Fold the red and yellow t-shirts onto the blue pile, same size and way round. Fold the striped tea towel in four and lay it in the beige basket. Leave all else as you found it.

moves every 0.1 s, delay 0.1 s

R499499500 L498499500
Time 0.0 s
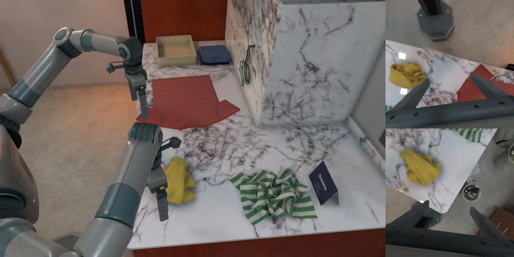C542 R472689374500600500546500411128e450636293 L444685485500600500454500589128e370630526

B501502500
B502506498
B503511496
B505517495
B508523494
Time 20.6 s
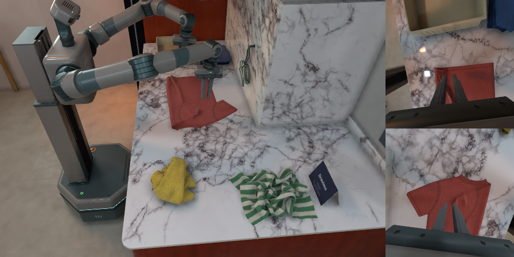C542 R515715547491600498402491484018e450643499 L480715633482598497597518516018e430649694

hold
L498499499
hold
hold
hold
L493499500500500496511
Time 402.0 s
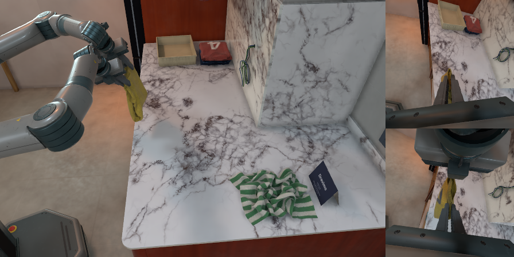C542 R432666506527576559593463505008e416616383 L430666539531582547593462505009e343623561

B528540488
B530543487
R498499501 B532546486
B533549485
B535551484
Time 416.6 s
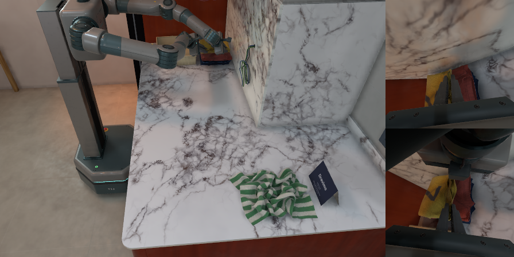C542 R520718683552558563506570429016e467663560 L553718687540563567507571430011e460652691

hold
hold
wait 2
R498495495 L497495496
R497491490 L496491490
R495486482 L495486482
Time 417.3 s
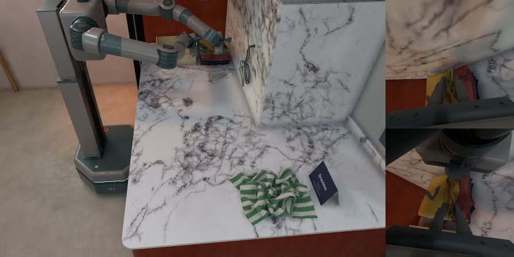C542 R520717682552558563506570429026e467663558 L553717685540563567507571430026e460652690

R494483476e496487477 L493483476
R493482472e495483474 L492481473
R492482471 L491481471
R492480472499500500500 L492480473498500500500
R493478475497500500500 L492478475497500500500
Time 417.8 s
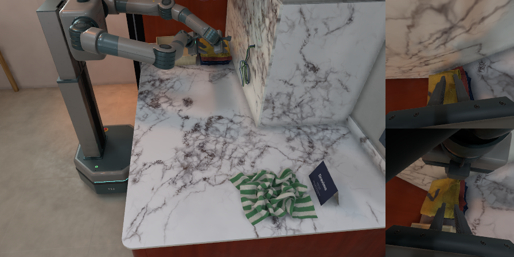C542 R517710671552558562506570429026e464656547 L550710674540563567506570429025e459648682

R493475478495500500500 L493474479495500500500
R493473482494500499500 L492472482494500500500
R494474487494500499500 L493474487494500499500
R495478491495500500500e499473498 L494478491496500499500
R497486495e499480498 L496487495497500500500
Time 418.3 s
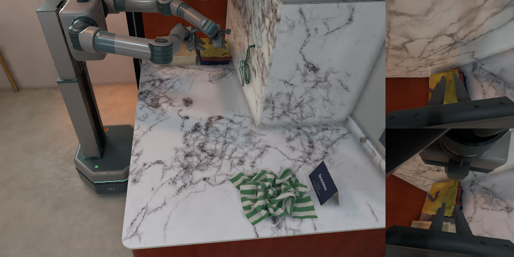C542 R515699663553562558507565424026e463645542 L548699666540568562507565424025e459641681

R498493498
hold
hold
L498498502
hold
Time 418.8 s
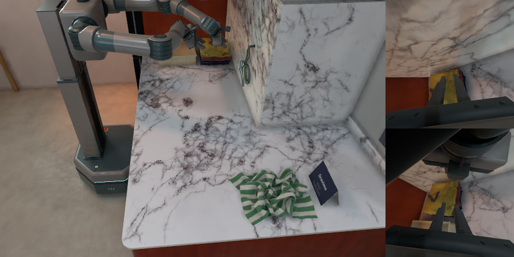C542 R515698662552563557506564424026e463642541 L548698665540569561507564423025e458640681

hold
hold
R498499502 L498499502
hold
hold
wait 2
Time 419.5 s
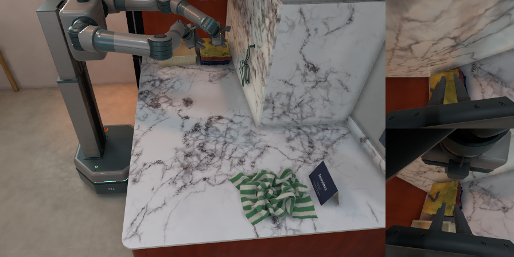C542 R515698662552563557506564424026e463642542 L548698665540569561507564423025e459640682

R496499497498496499514 L495499503498497499514
R494498493496492498500 L491498505496493497500
R490496487492487496500 L486497508494487496500e499497503
R488495483490484495500 L482496508491483494500
R486496480488481494500 L479497508490481494500
R487497479488480495500 L478498506489480494500
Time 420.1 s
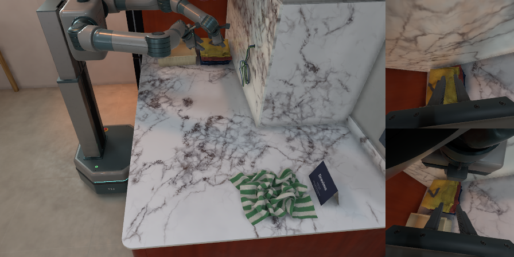C542 R512697657546566559522556420040e460634536 L544697667534571561522557421033e459638686

R488498479488479495500 L478499504489480494500
R489499478487480495500e490470492 L478499501489479494500
R489501477487480494500e490474492 L478501500490479494500
R489501476487480494500 L478501499490479494500
R491502476487480495500 L478502498489480493500
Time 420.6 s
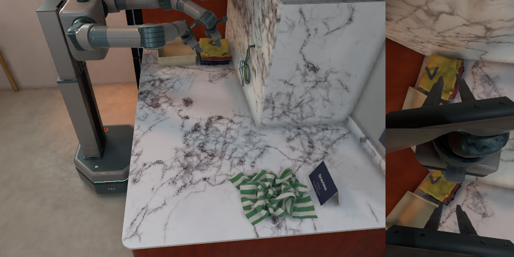C542 R508697647535573559550539422040e455623531 L535697668523578558551541424039e459637690

R494502476487479495500 L479503497489480494500
R496504476487479495500 L480504496489480494500
R497504474487479495500 L481504495489480494500e501498506
R498505472488480495500 L482504492489480494500e500494505
R498505472488480494500 L484503491489479494500
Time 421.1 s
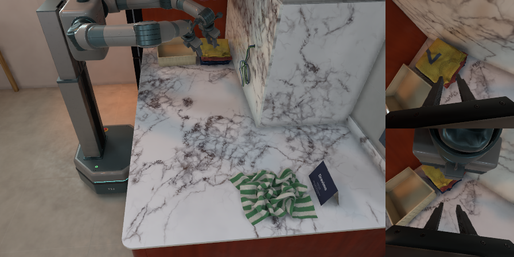C542 R506699636524581553574520436040e452622527 L527699666515585550575523438039e460637696

R500505472487479494500 L484504490489479494500
R501505472487479494500 L486504489489480494500
R504505472487479494500 L487505489489480494500
R506506471487480495500e501503500 L488505488489480494500
R509506470487480495500e502502502 L489506486489480494500
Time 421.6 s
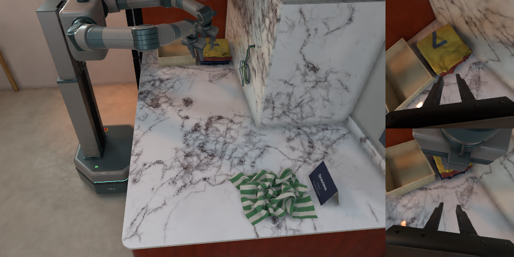C542 R507701624516588544591503460040e451624524 L521701661510591540592507461039e460638700

R511505470487480494500e503501504 L491505485489480493500
R513506470488480494500e503502504 L493505485489480493500
R515505470488480494500 L495505485489480494500
R518505470487480494500 L496505485489480494500
R520505471487480494500 L497505484489480494500
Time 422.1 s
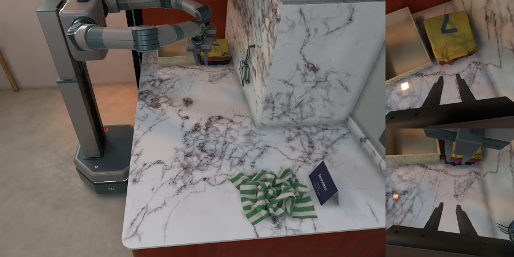C542 R513704610512594532599491489040e451624524 L519704654509596528599493490039e460642703

R522505471487480494500 L498504484489480494500
R523504472487480494500 L498504484489480494500e500506503
R524503471487480494500 L500504484489480493500e500508504
R526502471487480494500 L501503485489480493500e501508502
R528502472487480494500 L503503485489480494500e500509501
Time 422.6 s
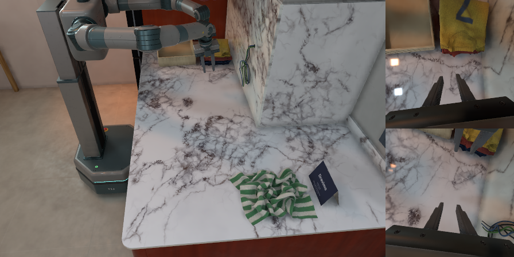C542 R524706598513598518596483522040e454625528 L519706646512598515596484522039e460645705

R529502474488481494500 L504502486489480494500
R526501478489484495500 L504502488491483495500
R520499483492487496500 L503500491493487495500
R512499491495492497500 L501500495496492497500
hold
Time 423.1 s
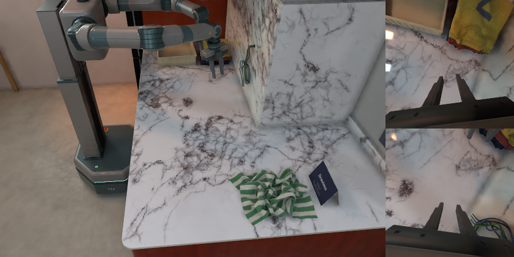C542 R535708588517598507586482548040e456627532 L521707641517598506586482548039e460648707

hold
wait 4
L499499501
hold
hold
L499499500 B500499500
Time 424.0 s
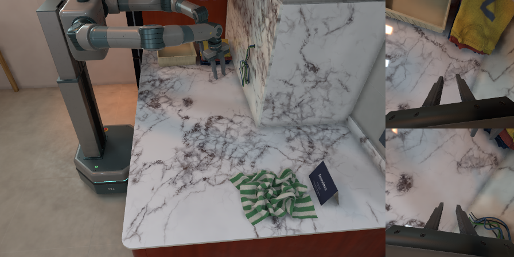C542 R536708587518598506585482549040e456627532 L521708640518598506585482550039e460648707

B500495500
B500490500
B500484500
R499499498 B500478499
B500473499
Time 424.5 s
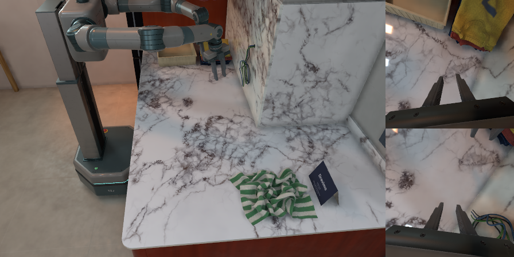C542 R536707581518598505585482549040e457627525 L522708634518598505585482550039e461648699

B500468500
B500463500
L499498501 B500459499
B500455499
B500450499
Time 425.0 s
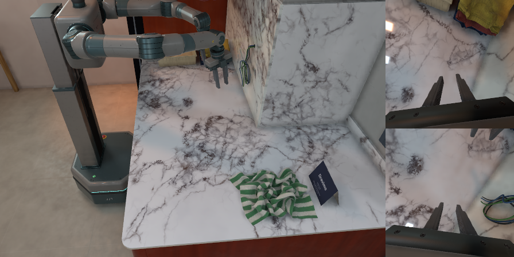C542 R538707559518598506585482549040e458627504 L523707613518598506585482549039e462648679

L499499500 B500446499
B500443499
B500440499
B500437499
B500434499
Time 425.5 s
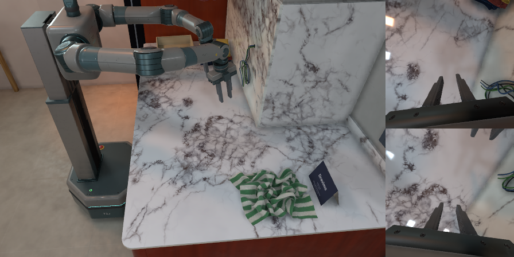C542 R540707527518598506585482549040e460627472 L526707580518598506585482549039e465648647

B500432499
B500431499
B500430499
B500429499
B500428499
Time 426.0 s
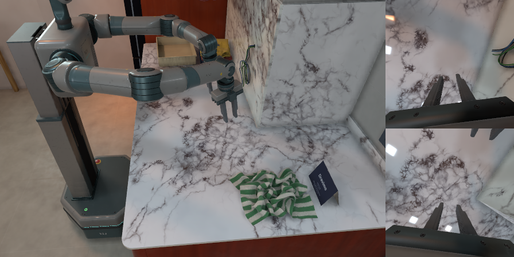C542 R543707488518598506586482548040e463627434 L529707542518598506585482549039e468648608

B500429499
B500429499
B500430499
B500432499
B500434499
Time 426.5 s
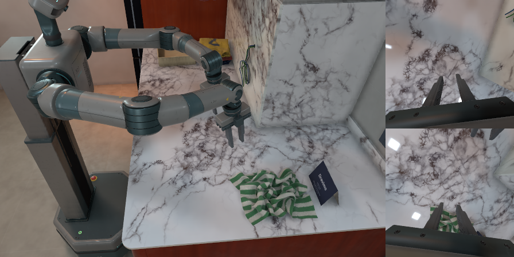C542 R545708449518598506586482548040e465627396 L531707503518598506586482548039e471648570

B499436499
B499438499
B500441499
B500444499
B500448499
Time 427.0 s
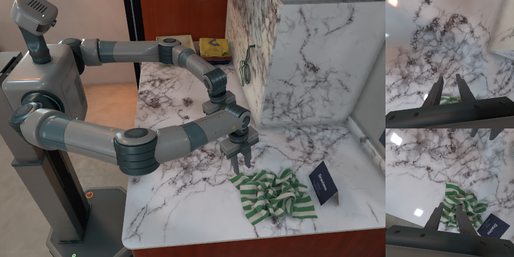C542 R547707415518598506586482548040e466627362 L533707469518598506586481548039e473648536

B500452499
R498498502 B500457499
B500461499
B500466500
B500471500
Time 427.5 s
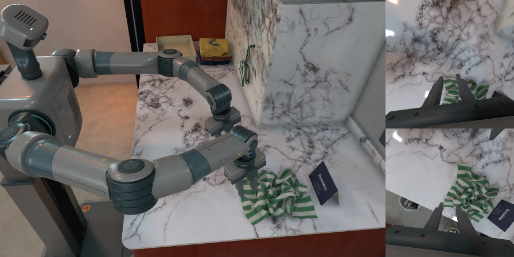C542 R548707392518598506586482548040e468626339 L535707446518598506586481548039e475648513

R499499501499500500500 B500476500
B500481500
B500487500
B500492499
hold
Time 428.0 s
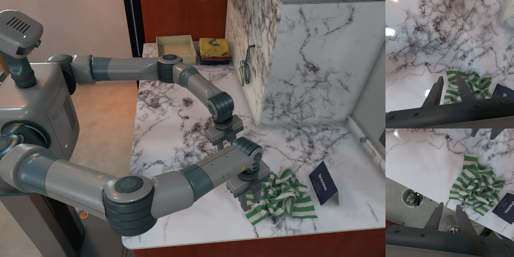C542 R549708383518598505586482548040e468626330 L535707436518598505586482548039e475648504

hold
hold
hold
hold
R500505501500500501496 L500505500500500501496
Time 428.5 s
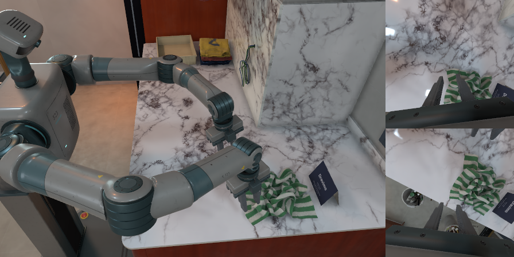C542 R549707383518598505586482548040e468626330 L535707436518598505586482548039e476648504

R502512503 L502512500500499502500
R506522506500500502500 L504523500499498503500
R508529507500501503500 L506530500499497504500
R509534507500501504500 L506535500499497504500
R509536507499501504500 L506535499499497504500
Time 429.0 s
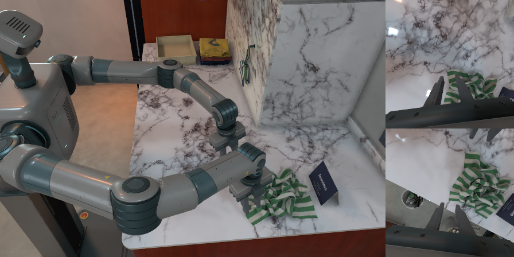C542 R552717384514599505587485547036e472633335 L538717436513599505585486550035e475653500

R509536507499500504500e515525529 L506536499499497504500
R509534507500500504500 L506534499499497504500
R508529506500501503500 L505530499499498504500
R506522504500501502500 L504522500499498503500
R503512503 L501513500
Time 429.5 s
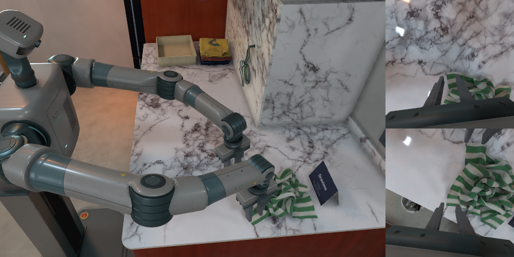C542 R556732387508600504588491546036e477643345 L541731435506600504584493554035e474661492

hold
R498500501
hold
hold
hold
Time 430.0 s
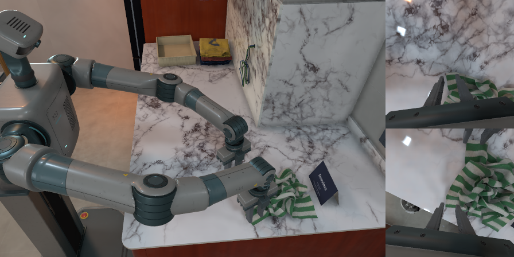C542 R556733387508600504588491546036e477644345 L541733435506600504584493554035e474662491

R499499501
R499499501
R499503501 L499503501
R500507501 L499507501
R500510501 L500511501
R500511502 L500511500
R500511502 L500511501
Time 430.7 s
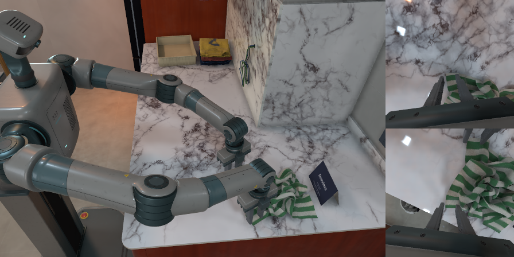C542 R557736387508600504588491546036e477646346 L541736435506600504584493554035e474664490

R500510502 L500510501
R499507501 L500507502
hold
hold
hold
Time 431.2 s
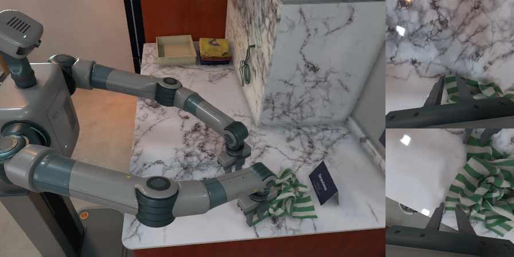C542 R557739387508600504588491546036e478648347 L542739435506600504584493554035e474665489

R499499501500500500494 L498499501500500500494
hold
R499499501500500500494
R498499501500500500494 L498499501500500500494
R498499501500500500494
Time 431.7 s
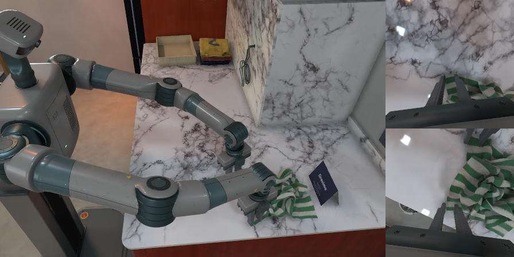C542 R557739387508600504588491546024e478648347 L542739435506600504584493554024e474665489

R498499501500500500494 L499499501500500500494
R499499501500500500494
R499498501500500500494 L499499501500500500494
R499498501500500500495
R498498501500500500496 L498498501500500500496
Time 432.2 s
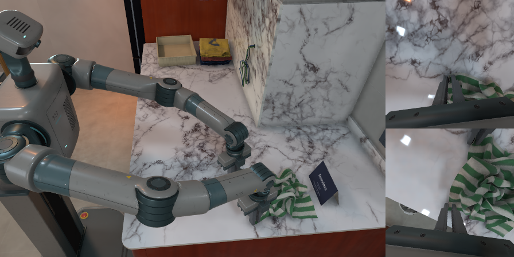C542 R557740387507600504588491546009e478649347 L542740435505600504584493554012e474665488

R498498501500500500497
R498498501500500499497 L498499501500500499497
L498499501
hold
hold
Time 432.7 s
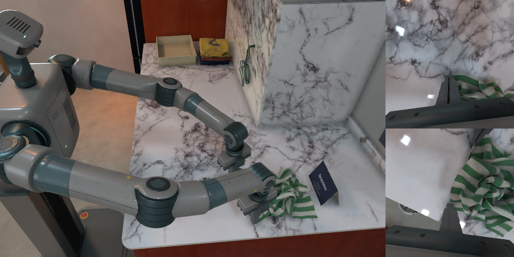C542 R557739387508600505588491546000e478648347 L542739435506600504584492554002e474665489

R499499500
L498499501500500500504
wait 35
R499497501499500500536
R499495501
R499494501
R498494501500500501500
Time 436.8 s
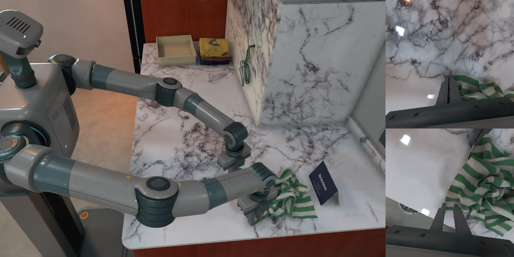C542 R557739387508600504588491546036e478648347 L542739435506600504584492554002e474665489

R500495502
R502496503499500501500
R504498504499500502500
R505499505
R505499505499500502500
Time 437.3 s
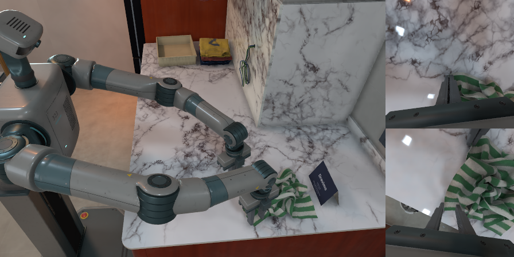C542 R558738388506600503588493546036e479649351 L542739435506600504584492554002e474665489

R505499504
hold
R500499502
hold
hold
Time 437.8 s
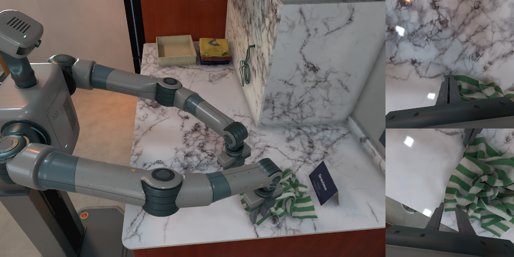C542 R560738389504600503588495546036e480650355 L542739435506600504584492554002e474665489

R499499499500497500500
R499499497500493500500
R499500497500491500500
R499500497500491499500
R499503498500491499500e503505507
R499505499500492500500
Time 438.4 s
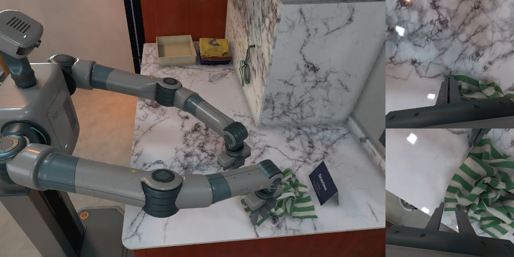C542 R561738388504600503583495555036e480651355 L542739435506600504584492554002e474665489

hold
hold
hold
hold
R498501501500500499494 L499499501
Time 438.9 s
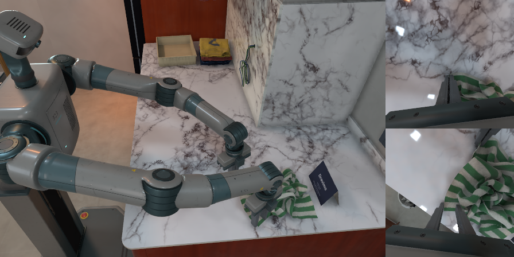C542 R561739387504600504580495560036e480651356 L542739435506600504584492554002e474665489

hold
R498501501500500500494
hold
R498501501499500500494
hold
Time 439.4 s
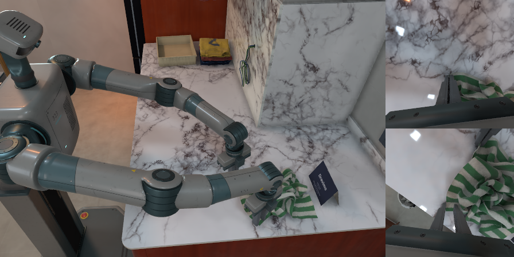C542 R561739387504600503580495560018e480651356 L542739435506600504584492554002e474665489

R498501501500500500494
R498501501500500500500
R498500501500500500496
hold
R498500501500500500497
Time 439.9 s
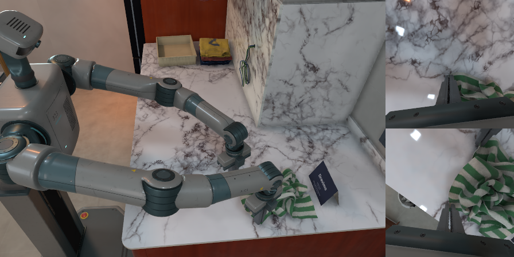C542 R561740387504600503580495560006e480651356 L542739435506600504584492554002e474665489

hold
hold
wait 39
R498496501500500499530
R498492501
R499491501499497500500
